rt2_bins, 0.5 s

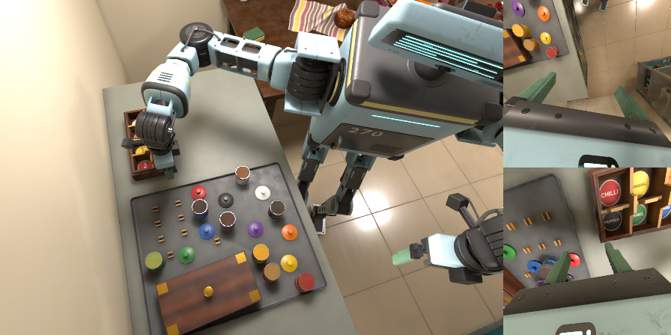R 253 -612 118, 0 -1 -100, -91 -42 1, 64. L 480 20 358, 0 -1 -100, 0 100 -1, 110. Base. Camera 633 -360 946, -45 0 -89, -15 99 8

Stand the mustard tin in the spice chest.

0 182 194 125 128 128 128 106 128 128 128 128 128 128 0 128 128 128
